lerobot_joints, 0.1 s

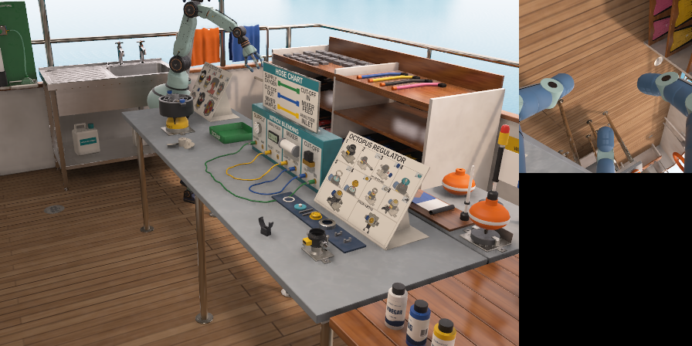R joints -1 1 106 -1 33 1, 523 5 210, 49 0 -87, 87 0 49, 65, tips 0 -41 147, 36 21 146, -35 20 147. Torso joints 154. Base. Camera 1718 -3227 883, -32 87 -38, 94 34 0
{"j1.pos": -0.7, "j2.pos": 0.7, "j3.pos": 106.1, "j4.pos": -0.8, "j5.pos": 32.6, "j6.pos": 1.0, "grip.pos": 46, "thumb_x.pos": 0.0, "thumb_y.pos": -40.9, "thumb_z.pos": 146.7, "index_x.pos": 35.5, "index_y.pos": 20.5, "index_z.pos": 146.4, "middle_x.pos": -34.8, "middle_y.pos": 20.1, "middle_z.pos": 146.7, "t1.pos": 153.9, "forward.pos": 0.0, "left.pos": 0.0, "turn_left.pos": 0.0}

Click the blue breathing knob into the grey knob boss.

{"j1.pos": -0.8, "j2.pos": 0.9, "j3.pos": 105.9, "j4.pos": -1.0, "j5.pos": 32.7, "j6.pos": 1.2, "grip.pos": 46, "thumb_x.pos": 0.0, "thumb_y.pos": -41.3, "thumb_z.pos": 146.7, "index_x.pos": 35.6, "index_y.pos": 20.6, "index_z.pos": 146.3, "middle_x.pos": -34.9, "middle_y.pos": 20.1, "middle_z.pos": 146.6, "t1.pos": 153.9, "forward.pos": 49.9, "left.pos": 19.2, "turn_left.pos": 0.0}
